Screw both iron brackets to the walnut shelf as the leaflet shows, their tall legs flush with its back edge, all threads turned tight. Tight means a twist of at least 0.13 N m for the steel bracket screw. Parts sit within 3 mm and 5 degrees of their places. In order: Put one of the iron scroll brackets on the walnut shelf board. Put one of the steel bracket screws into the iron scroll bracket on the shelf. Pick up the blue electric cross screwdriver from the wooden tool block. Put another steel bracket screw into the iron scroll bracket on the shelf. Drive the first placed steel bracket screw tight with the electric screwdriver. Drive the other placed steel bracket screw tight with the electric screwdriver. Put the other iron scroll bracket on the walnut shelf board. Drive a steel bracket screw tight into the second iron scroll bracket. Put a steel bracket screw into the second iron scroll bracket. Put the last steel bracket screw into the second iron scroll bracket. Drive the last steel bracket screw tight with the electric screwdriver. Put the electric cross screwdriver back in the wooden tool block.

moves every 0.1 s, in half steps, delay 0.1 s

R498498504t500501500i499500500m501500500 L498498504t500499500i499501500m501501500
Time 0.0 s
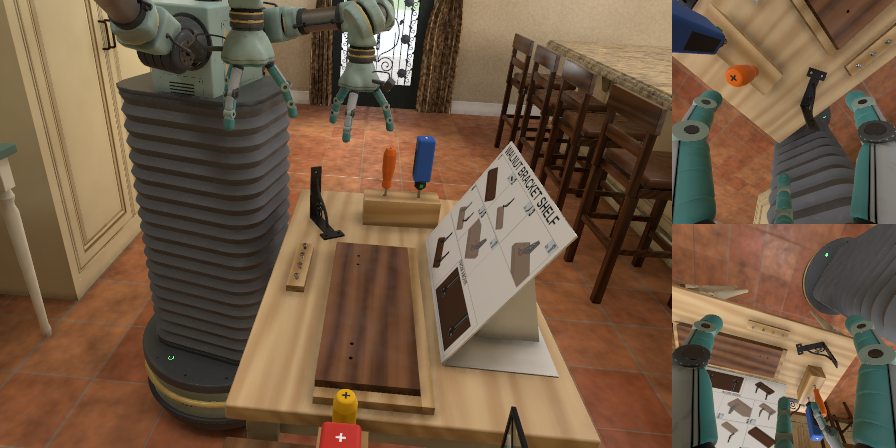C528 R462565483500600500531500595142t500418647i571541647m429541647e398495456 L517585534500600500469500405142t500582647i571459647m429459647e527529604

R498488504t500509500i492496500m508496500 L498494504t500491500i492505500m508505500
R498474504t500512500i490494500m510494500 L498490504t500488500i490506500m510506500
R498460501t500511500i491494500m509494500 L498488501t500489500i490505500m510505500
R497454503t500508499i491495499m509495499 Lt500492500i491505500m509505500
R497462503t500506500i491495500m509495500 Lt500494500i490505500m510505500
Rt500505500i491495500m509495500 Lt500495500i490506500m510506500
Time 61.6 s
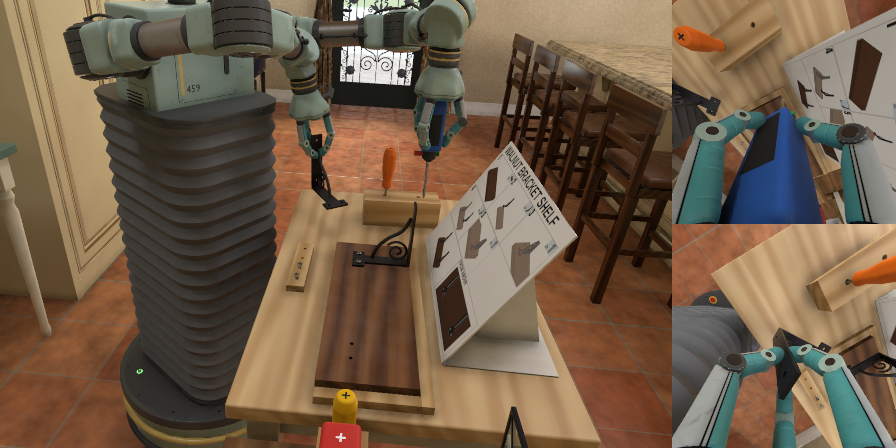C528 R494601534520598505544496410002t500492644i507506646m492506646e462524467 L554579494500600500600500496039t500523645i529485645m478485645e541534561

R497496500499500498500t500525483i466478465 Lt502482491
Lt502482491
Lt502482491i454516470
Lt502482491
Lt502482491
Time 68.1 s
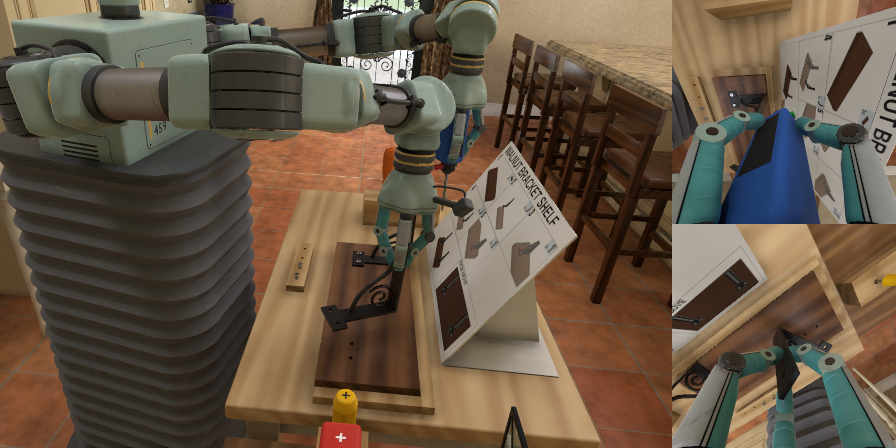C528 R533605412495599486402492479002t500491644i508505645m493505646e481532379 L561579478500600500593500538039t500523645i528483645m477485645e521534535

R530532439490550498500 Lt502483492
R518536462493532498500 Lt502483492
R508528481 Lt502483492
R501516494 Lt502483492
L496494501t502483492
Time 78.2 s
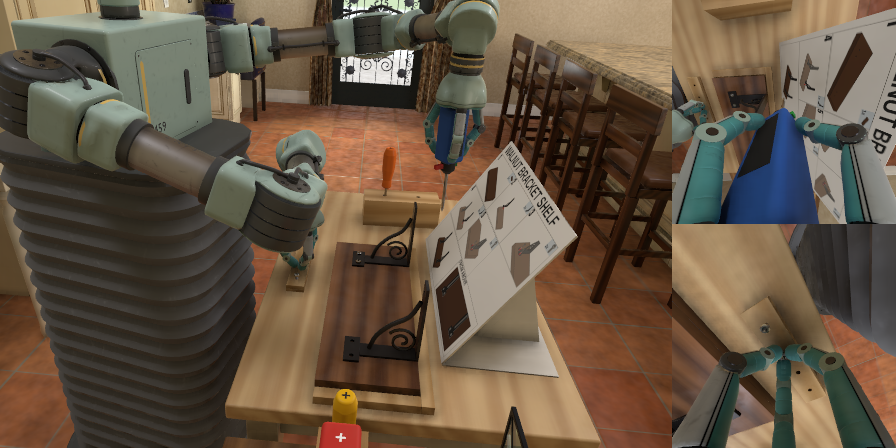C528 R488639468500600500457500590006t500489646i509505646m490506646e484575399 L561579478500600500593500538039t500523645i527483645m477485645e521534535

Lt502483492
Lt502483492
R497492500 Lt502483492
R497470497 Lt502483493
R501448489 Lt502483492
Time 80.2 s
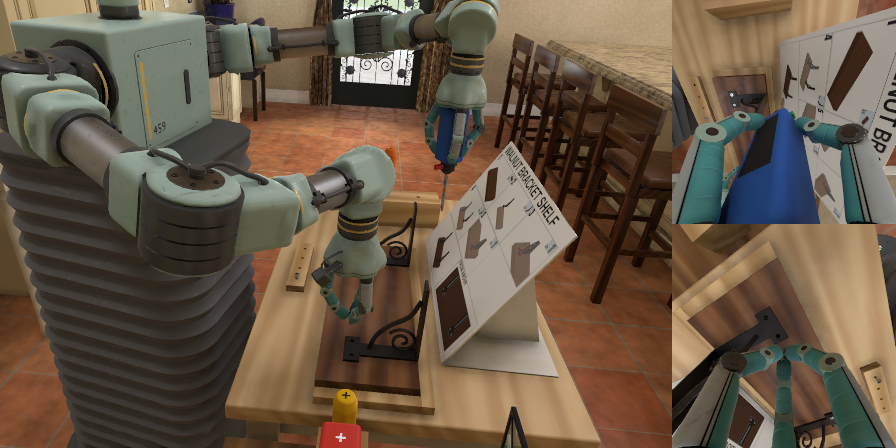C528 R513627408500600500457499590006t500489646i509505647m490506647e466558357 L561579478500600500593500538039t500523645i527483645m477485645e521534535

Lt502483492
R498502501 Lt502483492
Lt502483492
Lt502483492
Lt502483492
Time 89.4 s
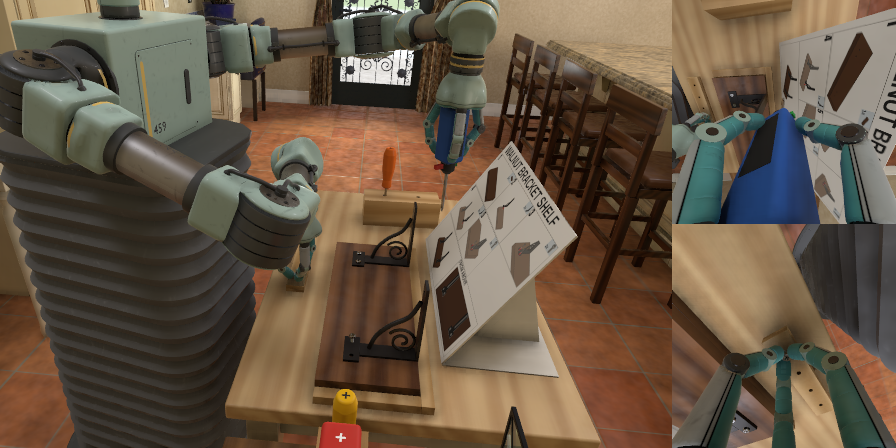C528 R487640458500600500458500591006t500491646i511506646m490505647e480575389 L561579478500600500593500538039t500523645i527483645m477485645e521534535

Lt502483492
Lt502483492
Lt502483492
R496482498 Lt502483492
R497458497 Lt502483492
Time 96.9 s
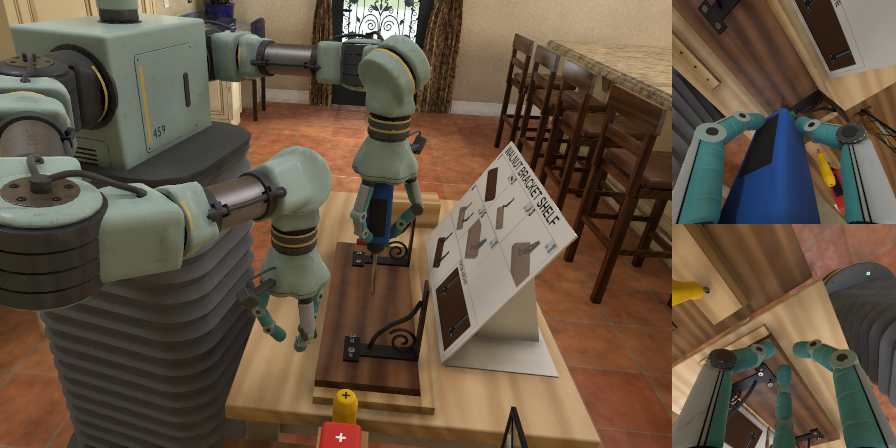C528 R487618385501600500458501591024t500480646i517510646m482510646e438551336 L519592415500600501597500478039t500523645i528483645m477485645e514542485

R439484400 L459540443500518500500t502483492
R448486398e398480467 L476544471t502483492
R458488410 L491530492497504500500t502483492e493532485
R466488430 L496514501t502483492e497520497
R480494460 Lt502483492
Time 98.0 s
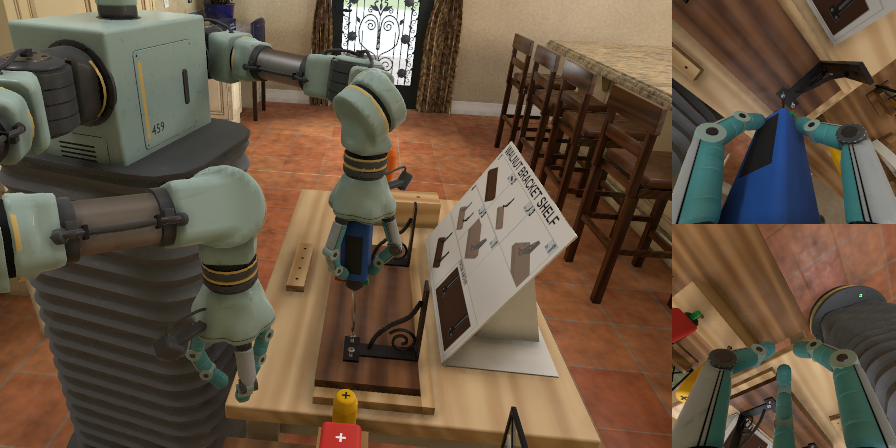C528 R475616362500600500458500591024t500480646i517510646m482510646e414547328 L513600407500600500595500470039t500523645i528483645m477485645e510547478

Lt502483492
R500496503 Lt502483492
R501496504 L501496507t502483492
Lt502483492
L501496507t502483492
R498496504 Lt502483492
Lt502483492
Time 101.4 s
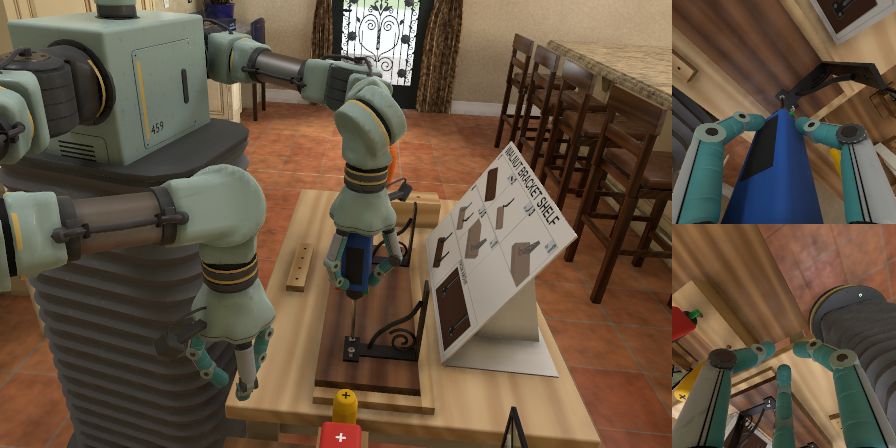C528 R475615362500600500458500591024t500480646i517510646m482510646e415547329 L514605407500600500595500470039t500523645i527483645m476485645e510551477

Lt502483492
L500514503t502483492
Lt502483492
Lt502483492
Lt502483492
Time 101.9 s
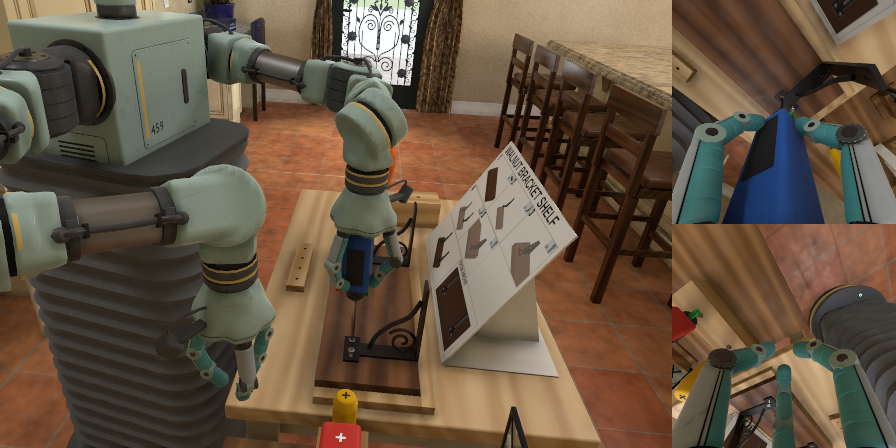C528 R475615362500600500458500591024t500480646i517510646m482510646e415547329 L514606407500600500595500470039t500523645i526483644m476486645e510551477

Lt502483492
Lt502483492i459523470m540508478
L500508503t502483492i460526469m542506478
Lt502483492i461529468m543504478
Lt502482491m543503478
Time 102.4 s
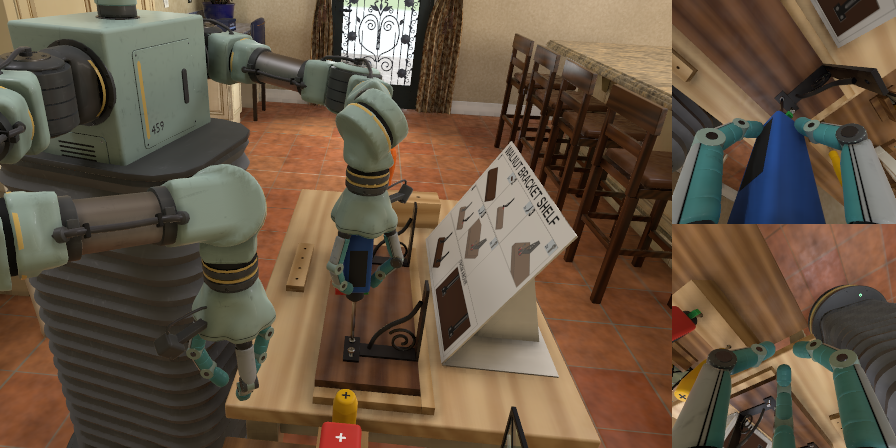C528 R475615362500600500458500591024t500480646i517510646m482510646e415547329 L514606407500600501596500472040t500522645i521477644m471490645e510551477

Lt502482491i464530470
L498502501t502482491
L498496501499504498500t502482491i464531470m543502478
L500494503499482498500t501481491i464532469
L500492503499454498500t501481491i464532468
L501492504497430500500t501481491i464532469m543502479
L501490507498418501500t501480490i464528471m542504479
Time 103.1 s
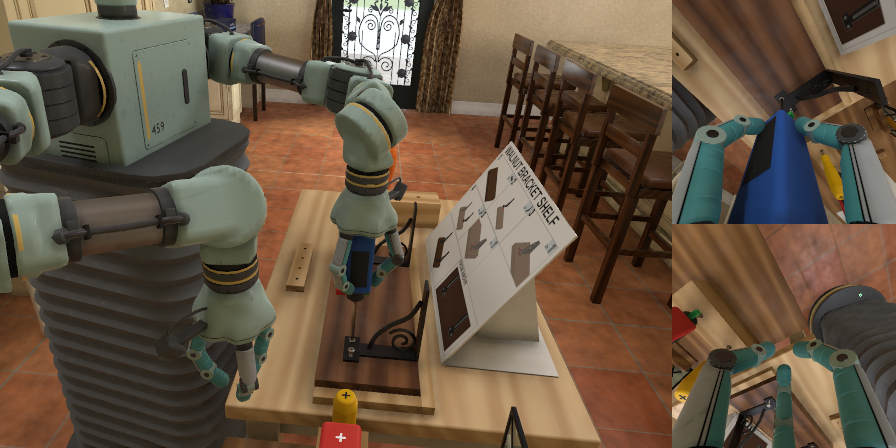C528 R475616362500600500458500591024t500480646i517510646m482510646e414547328 L514606407500600500600500494039t500523645i526484644m475486645e510552477

L502488509500416500500t501479489m539507479
L499488508500416500500t502479489i458521470m535509480
L498488507502438499500t502480489i456520470m534511480
L498488504500464500500t502480489i456519470m533511480
Lt502480490i455519470
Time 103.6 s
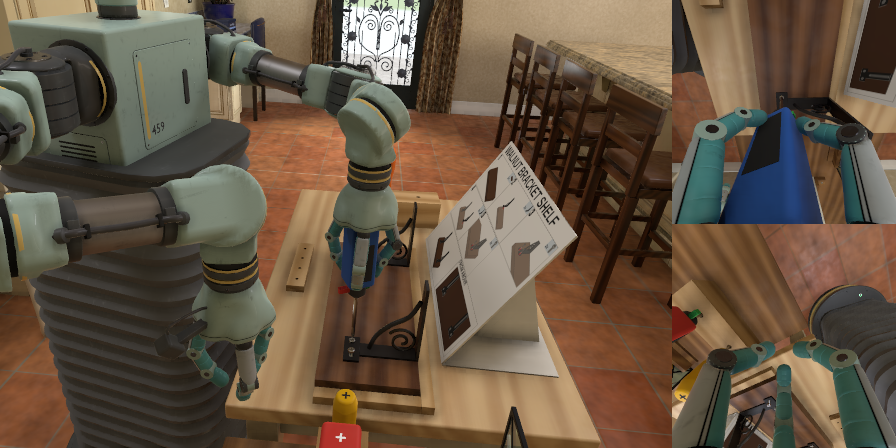C528 R475615362500600500458500591024t500480646i517510646m482510646e414547328 L515604408500600500590500545039t500523645i530488645m479483645e510553478

Lt502480490m533512480
L498494504t502480490i455518470
Lt502480490
Lt502480490
Lt502480490i455518470
L497490503t502480490
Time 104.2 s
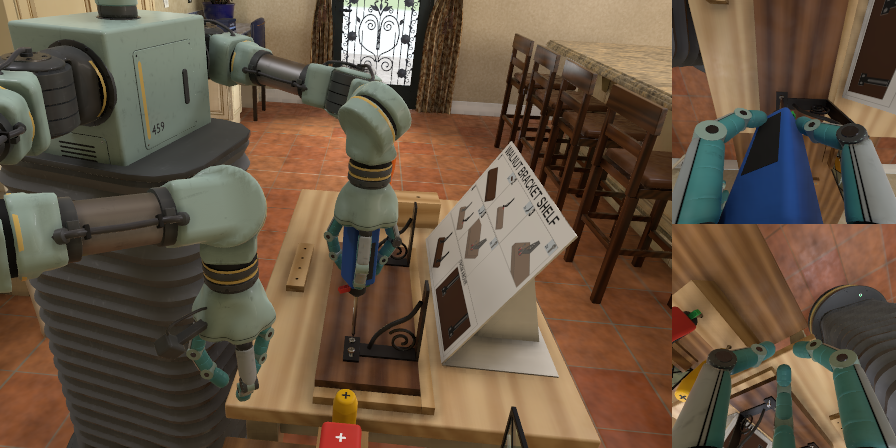C528 R475616362500600500458500591024t500480646i517510646m482510646e414547328 L515604408500600500589500546039t500523645i530487645m479484645e510553478

L497476503t502480490m534512480
L495466491t502481490i455518470
L492462468t502481490
L488472450t502481490i455517470m534513479
L486492452t502481490
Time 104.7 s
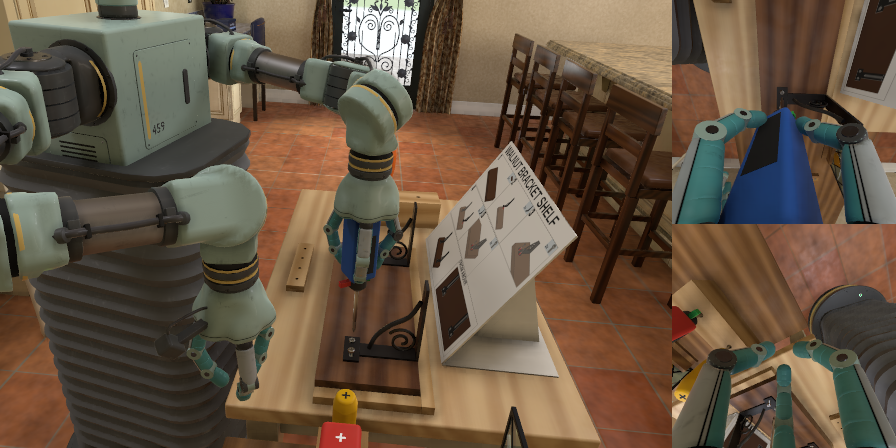C528 R475615362500600500458500591024t500480646i517510646m482510646e414547328 L514599403499600500589500546039t500523645i529486645m478484645e508549473

L492506468500500497500t502481490e474492465
L494508487t502481491i455517470e485498479
Lt502481491e492498491
Lt502481491
Lt502481491
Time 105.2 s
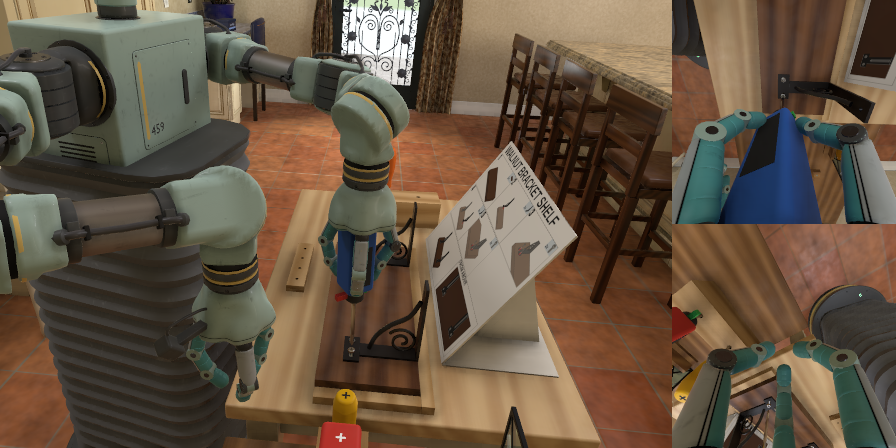C528 R475616362500600500458500591024t500480646i517510646m482510646e415547329 L513600399501600501589499546039t500523645i528485645m478485645e505548469

Lt502481491
Lt502481491
Lt502481491
L498498504t502481491i455517470
L498502504t502482491m536512478
L497508503t502482491
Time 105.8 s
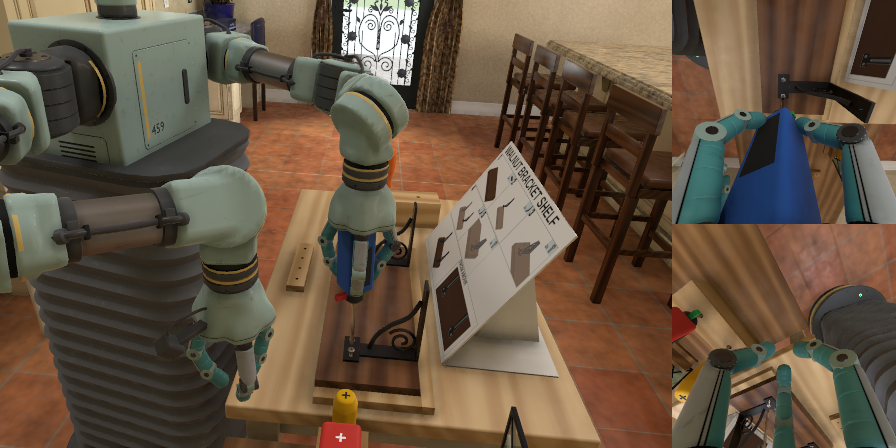C528 R475616362500600500458500591024t500480646i517510646m482510646e415547328 L513600399501600501589499546039t500523645i528485645m477485645e505548469

L498512501t502482491
L498514501t502482491
L497514503t502482491
L498512504t502482491
L498510504t502482492
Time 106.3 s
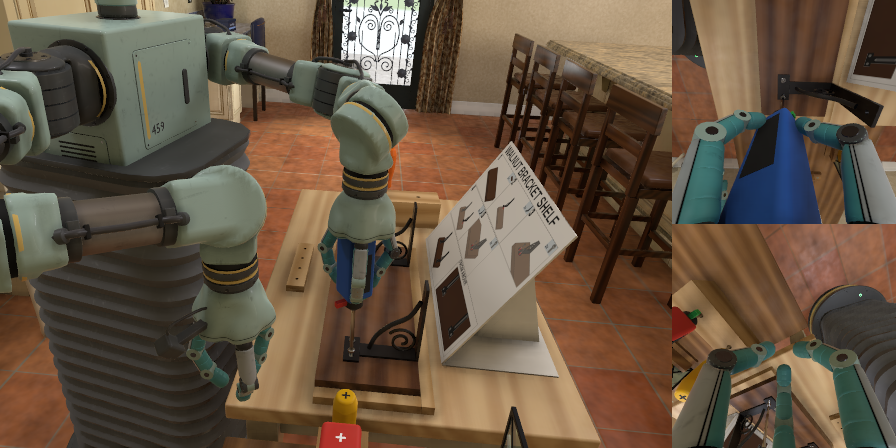C528 R475616362500600500458500591024t500480646i517510646m482510646e415547328 L513603398501600500589499546039t500523645i528485645m477485645e504550468

L501512504t502483492
Lt502483492
L501512504t502483492
L501512504t502483492
L501514504t502483492
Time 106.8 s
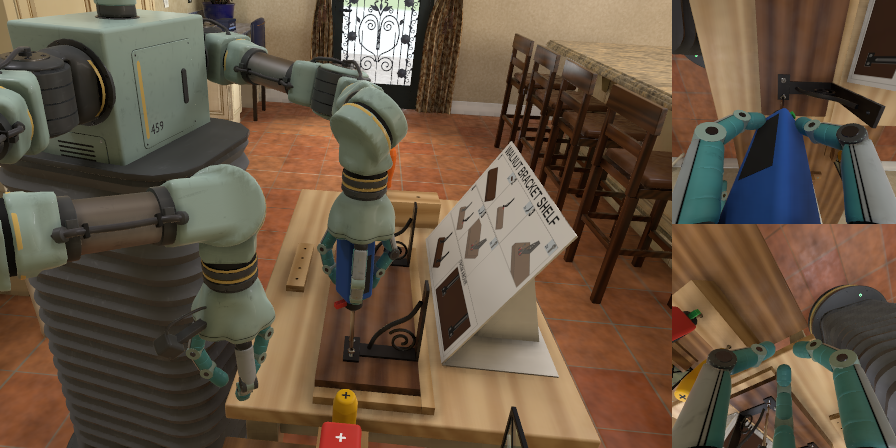C528 R475616362500600500458500591024t500480646i517510646m482510646e415547329 L513604398501600500589499546039t500523645i528484645m477485645e504551468

Lt502483492
L499514506t502483492
Lt502483492i455517470
L501514504t502483492
L501514504t502483492
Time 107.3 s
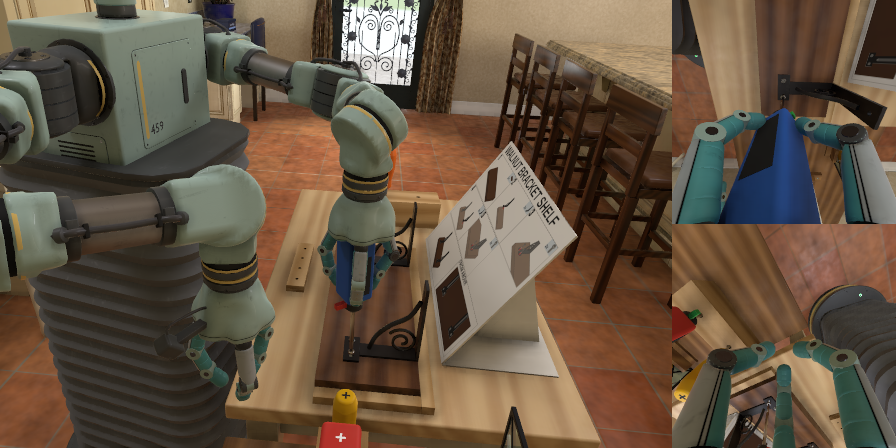C528 R475616362500600500458500591024t500480646i517510646m482510646e415547329 L513604398500600500589499546039t500523645i528484645m477485645e504551468

Lt502483492m538511477
L501514504t502483492i456518471
Lt502483492
L501514504t502483492
Lt502483492
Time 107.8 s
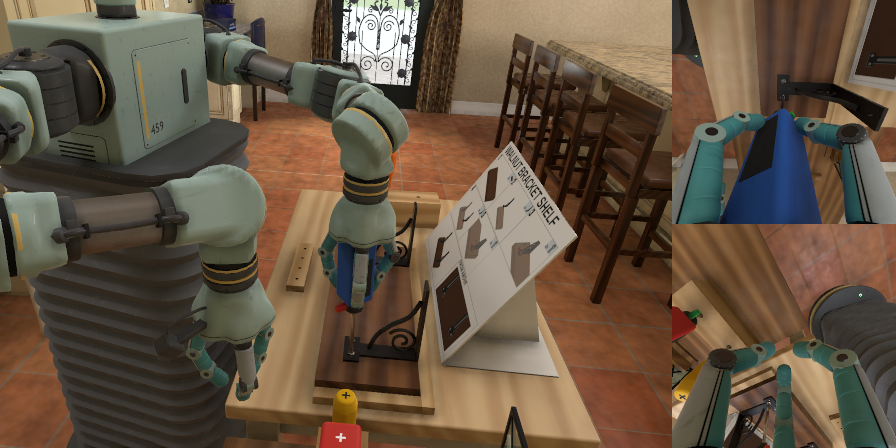C528 R475615362500600500458500591024t500480646i517510646m482510646e415547329 L514605398500600500589499546039t500522645i527483645m476485645e504551468

L499514506t502483492
Lt502483492
L502514506t502483492
Lt502483492
Lt502483492
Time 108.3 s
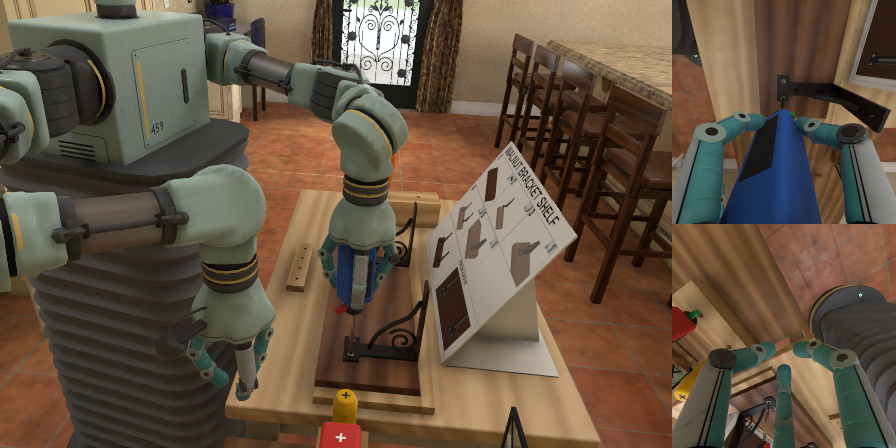C528 R475615362500600500458500591024t500480646i517510646m482510646e415547329 L514606399500600500589500546039t500522644i527483645m476485645e504552468

Lt502483492
Lt502483492i458526467m542506477
Lt502483492i462530469m543502478
Lt502482492i464530471
Lt502482491i465530472m543501478
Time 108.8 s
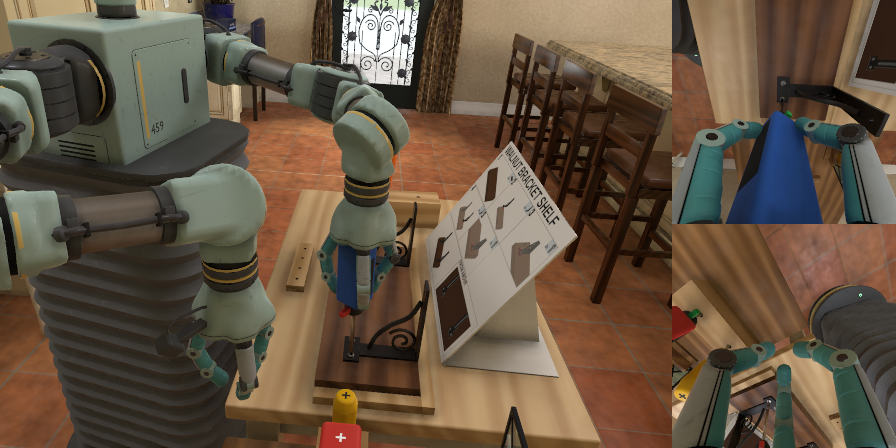C528 R475615362500600500458500591024t500480646i517510646m482510646e415547329 L514606399500600501588499548040t500522645i520476644m472491645e504552468

L500504503t502481491i465531471
L500498503499502498500t502481491i464532470m543501479
L500494503499482498500t501481491i464533470m543500479
L501494504499454498500t501481491i465533470e500498500
L501492507499430498500t501480490i465532471
L501492507499418498500t501479490i464530472m541502479e501494504
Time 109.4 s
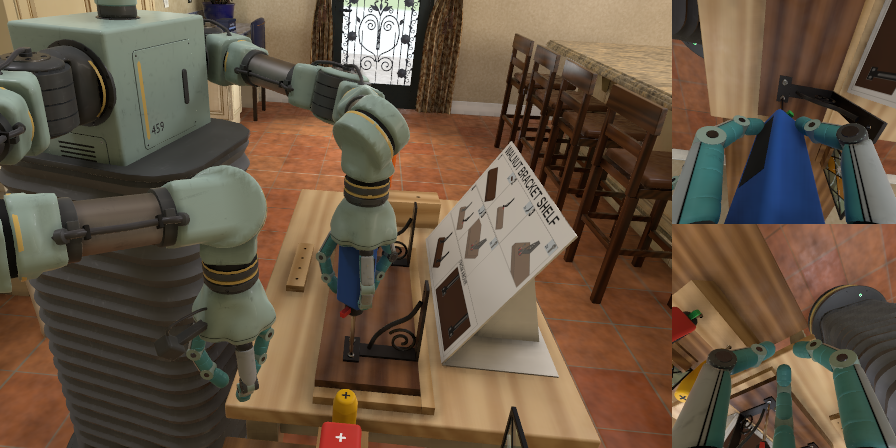C528 R475616362500600500458500591024t500480646i517510646m482510646e415547328 L514606399500600501575499566039t500523645i526482645m475488645e504552468

L499490508499414498500t501479489e500496500
L498490507499416498500t502479490i458523471m536508480e499498498
L498488507500436500500t502480490i456520470m534511480e496500495
L497488505t502480490i455519470m533512480e496496498
Lt502481490i455518470
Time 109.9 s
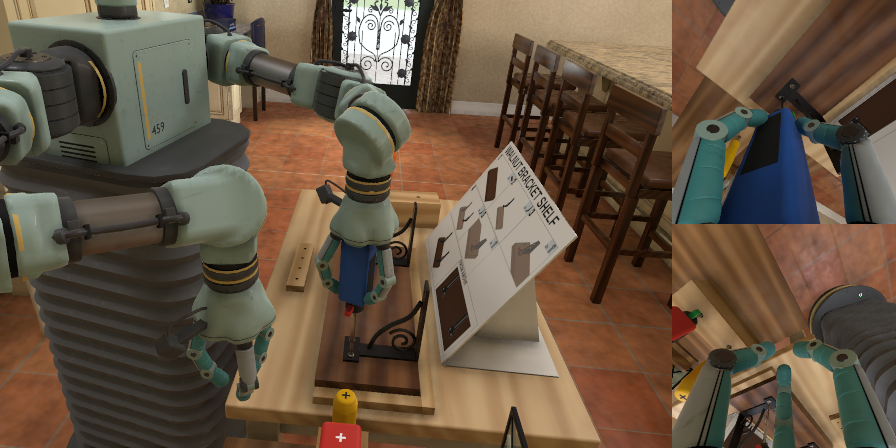C528 R475615362500600500458500591024t500480646i517510646m482510646e415547328 L514605400500600501531499595039t500522645i530488645m479483645e505551469

L497490503t502481490m533513480
Lt502481490i455518470
Lt502481490
Lt502481490i455518470
Lt502481490
L497486505t502481490i455517470m534513479
L498466510499504498500t502481491
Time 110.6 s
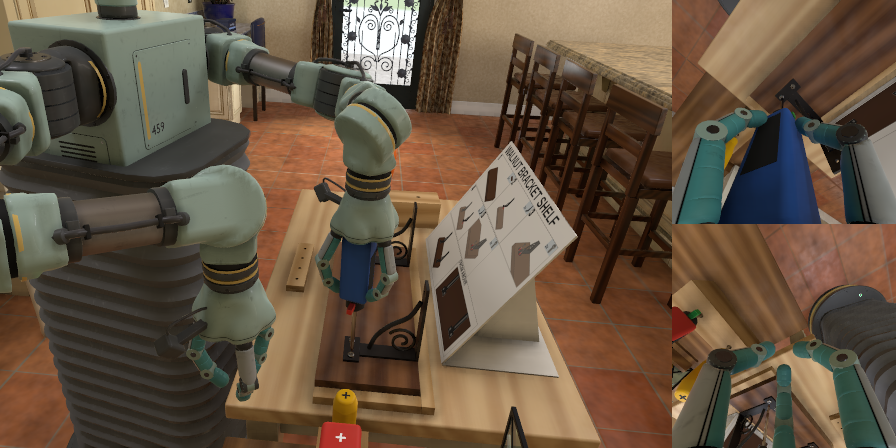C528 R475616362500600500458500591024t500480646i517510646m482510646e415547328 L514604400500600501531499595039t500522645i529487645m479484645e505551469

L500446528499514498500t502481491
L505440566500538500500t502481491i455517470m534513479
L511446605501562502500t502481491
L511462630501578502500t502481491i454517470
L510474642501584502500t502481491m535513479
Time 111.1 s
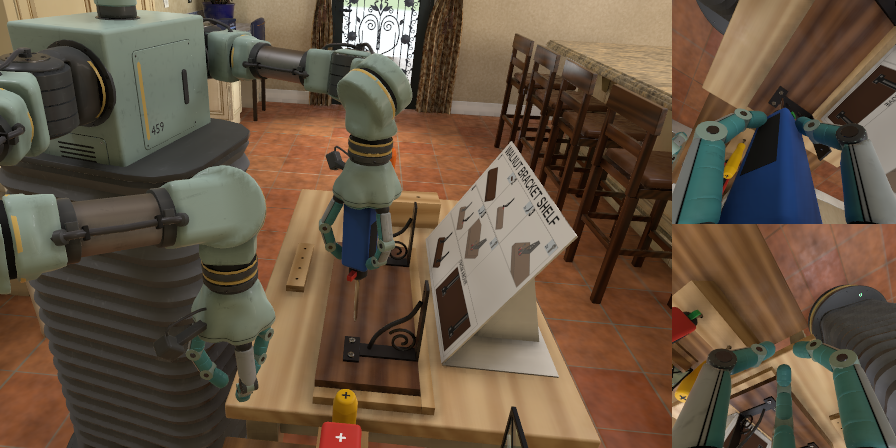C528 R475616362500600500458500591024t500480646i517510646m482510646e415547328 L516594414501600501558499582039t500522645i529486645m478484645e514544484

L508482643501588502500t502482491
L507484644501588502500t502482491i455517470
L506484643501588502500t502482491m535513478
L506484643501588502500t502482491
L511484643503588500500t502482491
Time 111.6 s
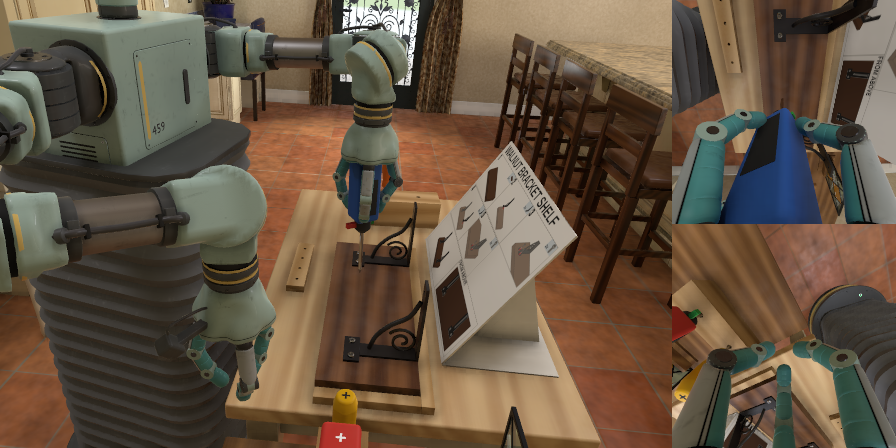C528 R475616362500600500458500591024t500480646i517510646m482510646e414547328 L518591444501600500595499530039t500523645i528486645m478485645e522539514

L519486640503586500500t502482491i454517470m536513478
L527486638503584500500t502482491
L535486634501584502500t502482491e482480626
L542486634501584502500t502482492i455517470
L549488630504584502500t502482492
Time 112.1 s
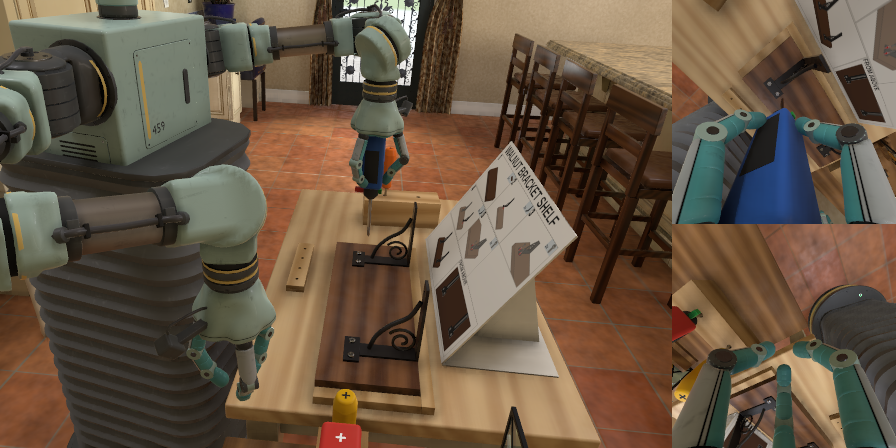C528 R475615362500600500458500591024t500480646i517510646m482510646e414547328 L525589473501600501595499468039t500522645i528485645m477485645e519533543

L555490628503584500500t502482492
L561490626503582500500t502483491i454516469
L566490625503582500500t502483491
L567490623503582500500t502483491
L569490622503580500500t502483492m537512477
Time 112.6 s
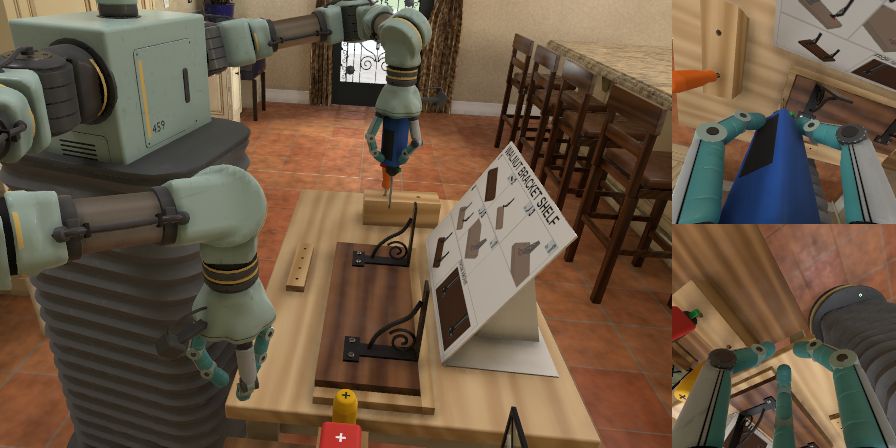C528 R475616362500600500458500591024t500480646i517510646m482510646e414547328 L538588499501600502559500419039t500522645i527484645m476485645e511528564

L569490622503580500500t502484492m538512477
L570490621503580500500t502484493
L565494617503578500500t502484493
L558500605503570500500t502484493
L544512585502558499500t502484492
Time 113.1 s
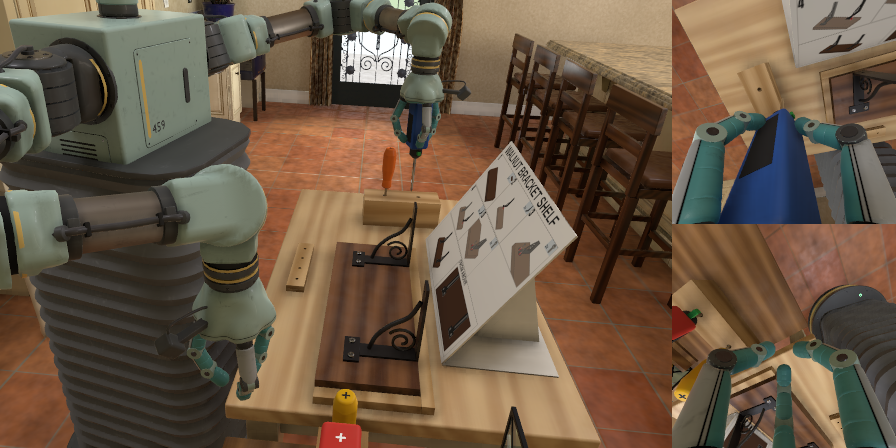C528 R475615363500600500458500591024t500480646i517510646m482510646e414547328 L553587525502600502506502400039t500522645i527484645m476485645e503527575

L531528560502542499500t502484492
L518536537502526499500t502484492
L507526518t502484492
Lt502484492
L497498500500502500500t502484492
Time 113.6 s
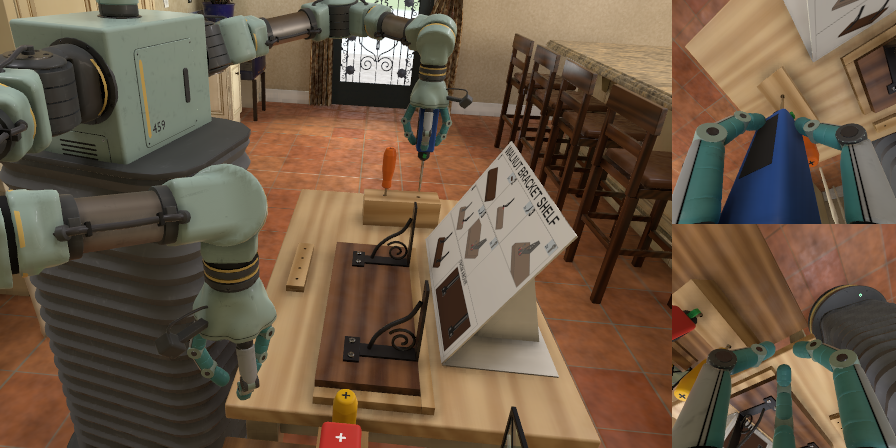C528 R476615363500600500458500591024t500480646i517510646m482510646e414547328 L558593533502600502487503401039t500522645i527484645m476485645e502529578

Lt502484492
Lt502484492
Lt502484492
L500502500t502484492
L501510502500500503500t502484492
L501518502501500504500t502484492
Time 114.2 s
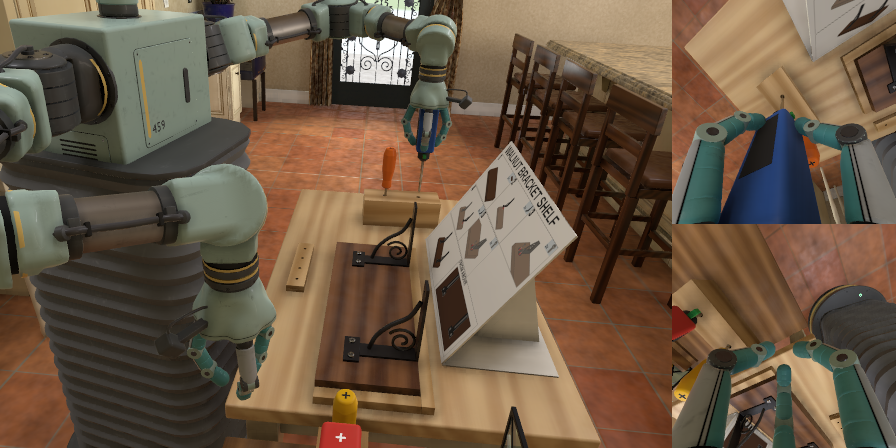C528 R475615363500600500458500591024t500480646i517510646m482510646e414547328 L558594533502600502486502401039t500522645i527484645m476485645e503530577

L501522502t502484492
L500530500t502484492
L497540500t502484492
L497550500t502484492
L496556501t502484492
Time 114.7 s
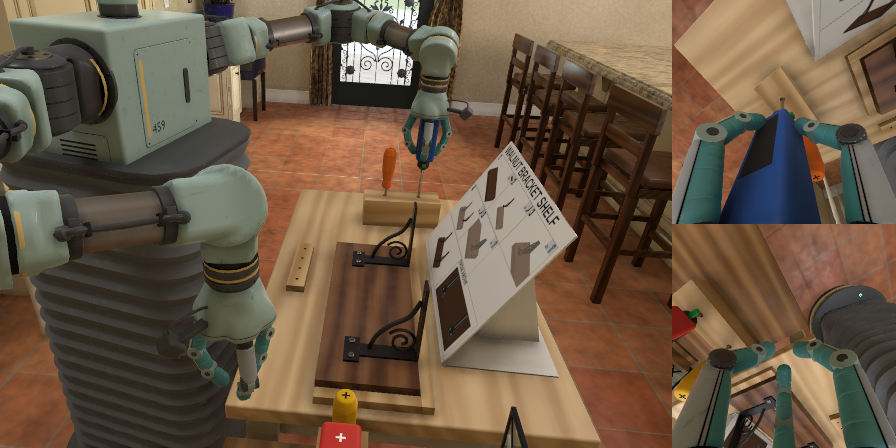C528 R475615363500600500458500591024t500480646i517510646m482510646e414547328 L558601533500600503486503401039t500522645i527484645m476485645e504534576

L498554501t502484492
L498548501t502484492
L497532500t502484492
Lt502484492m539512476
Lt502484492
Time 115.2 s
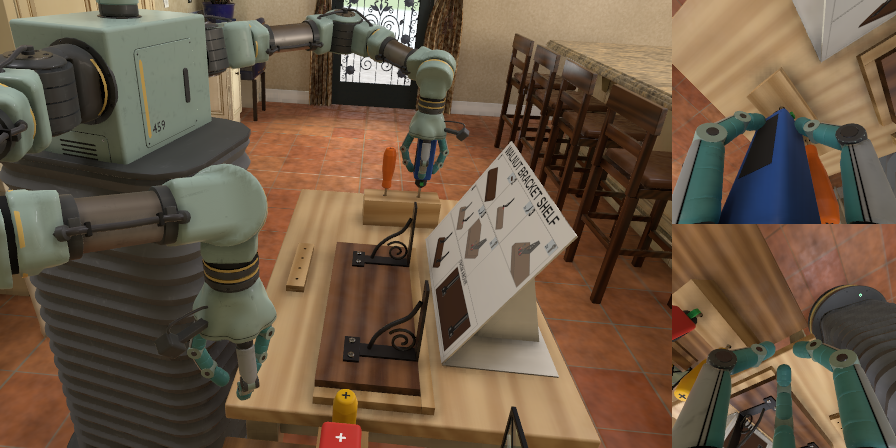C528 R475615363500600500458500591024t500480646i517510646m482510646e414547328 L558612533500600503486503401039t500522645i527484645m476485645e505539576

Lt502484492
Lt502484492
Lt502484492
Lt502484492
Lt502484492
Lt502484492
L497496497t502484493
Lt502484493
Lt502484493
Lt502484492
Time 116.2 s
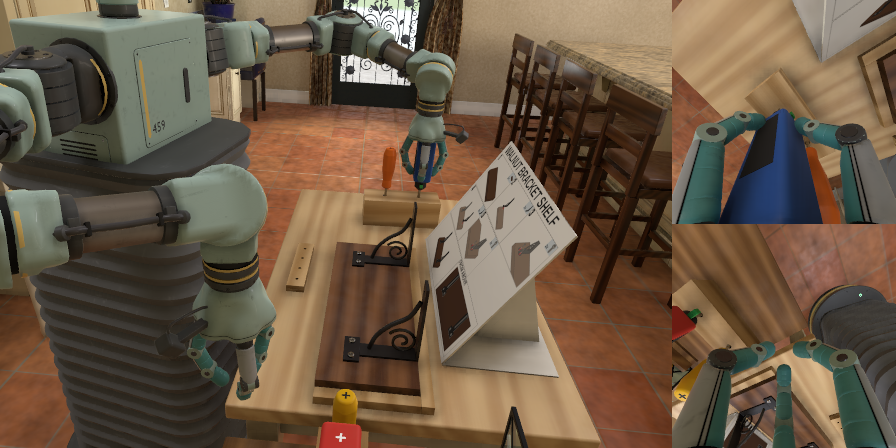C528 R475615363500600500458500591024t500480646i517510646m482510646e414547328 L558612533500600503486503401040t500523645i528483646m475485646e505539576

Lt502484492
Lt502484492
L497496500t501490496i469512485m526508488
Lt500498500i494502499m505501499
Lt500501500i501500500m499500500
Lt500502500i502499500m499499500
Lt500503500i502499500m498499500
Lt500509500i504498500m496497500
Lt500509500i505498500m495497500
Lt500508500i503499500m497499500
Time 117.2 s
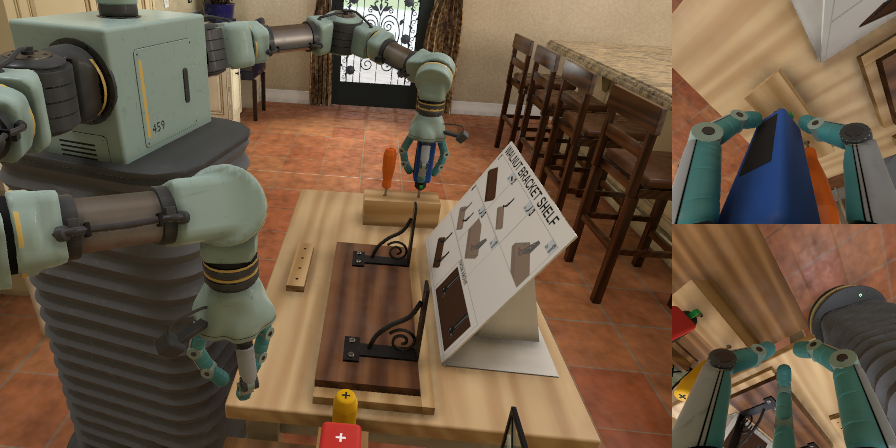C528 R475615363500600500458500591024t500480646i517510646m482510646e414547328 L558612533500600503486503401053t500531646i533481646m471482646e505539576

Lt500504501i499501501
Lt500502501i497502500
L497488500t500509501i504498501m493496501
L497460500t500513500i509495500m489494500
L497426500
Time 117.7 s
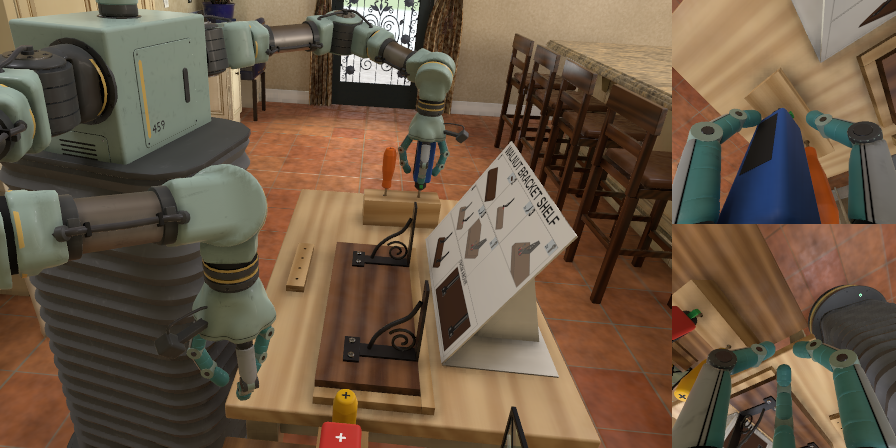C528 R475615363500600500458500591024t500480646i517510646m482510646e414547328 L558610533500600503486503401068t500542647i536479647m464479647e505538576

L498392501m494497500
L496374501
L488364502
L468376503
L430404506
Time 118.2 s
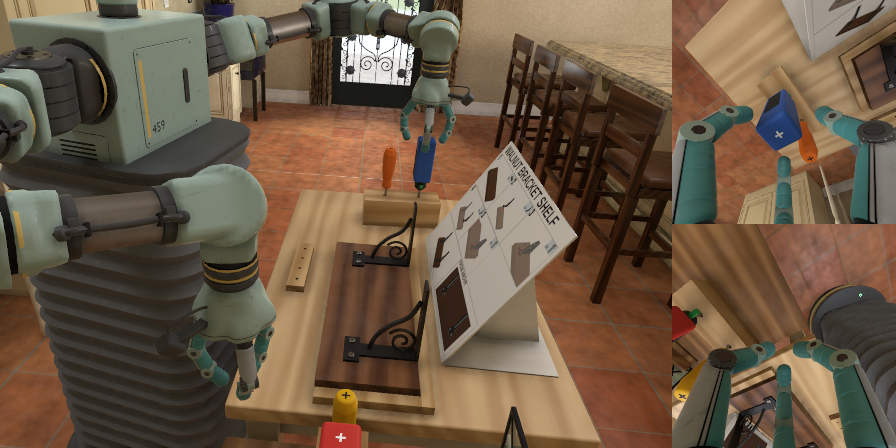C528 R475615363500600500458500591024t500480646i517510646m482510646e414547328 L557586533500600502486502401080t500548646i541476647m458476647e502526577

L401438509
L394466509
L414482508
L448492503
L477496501
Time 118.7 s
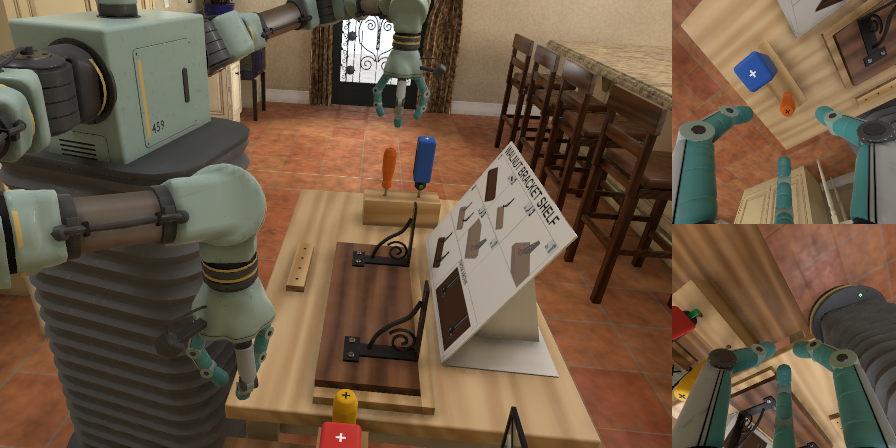C528 R475615363500600500458500591024t500480646i517510646m482510646e414547328 L539577534501600502486503401080t500548646i541476647m458476647e493524586

hold
hold
hold
hold
hold
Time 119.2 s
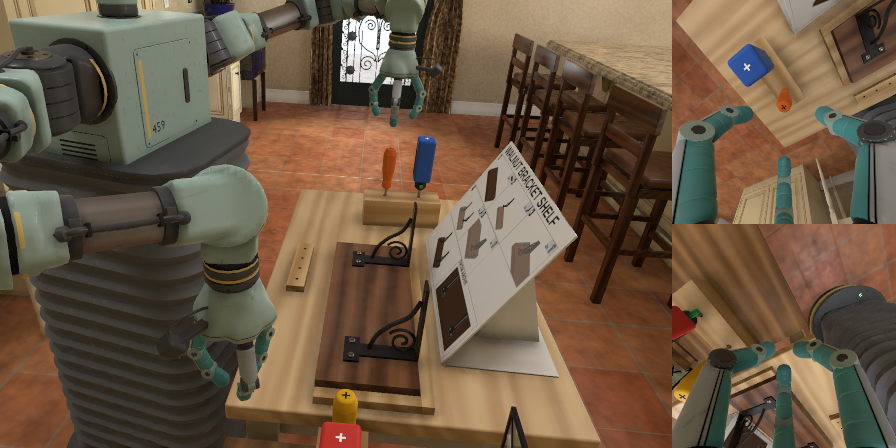C528 R475615363500600500458500591024t500480646i517510646m482510646e414547328 L538577534500600503486503401080t500548646i541476647m458476647e493524587

hold
hold
hold
hold
hold
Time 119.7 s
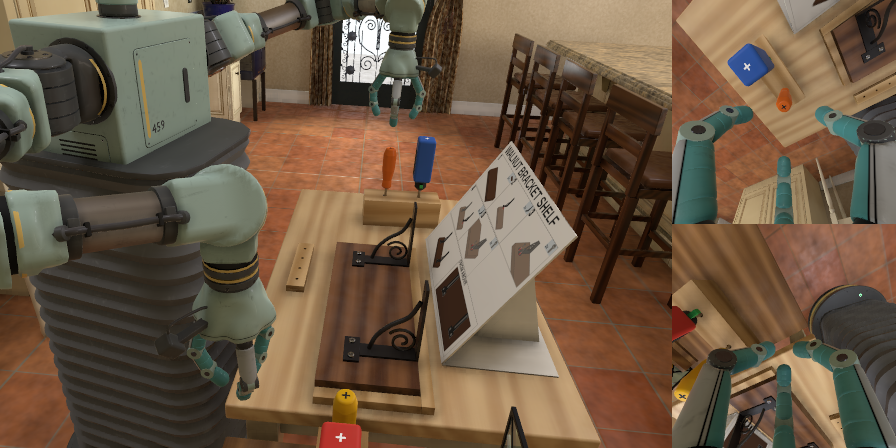C528 R475615363500600500458500591024t500480646i517510646m482510646e414547328 L538577534500600503486503401080t500548646i541476647m458476647e493524587

hold
hold
hold
hold
hold
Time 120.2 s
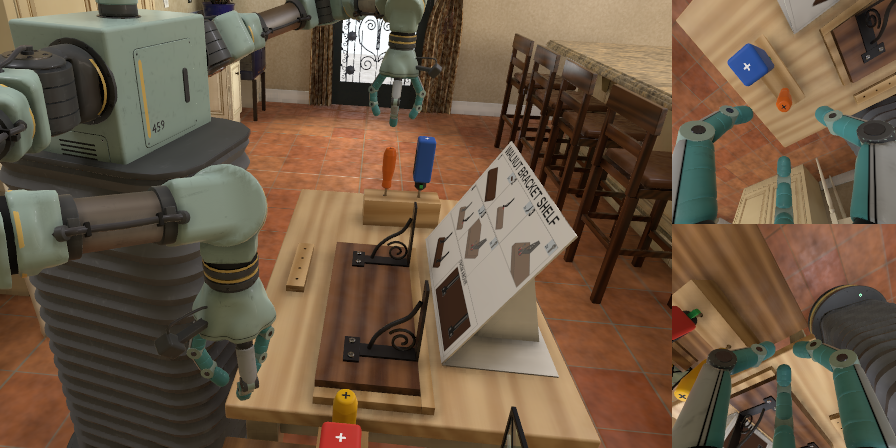C528 R475615363500600500458500591024t500480646i517510646m482510646e414547328 L538577534500600503486503401080t500548646i541476647m458476647e493524587

done
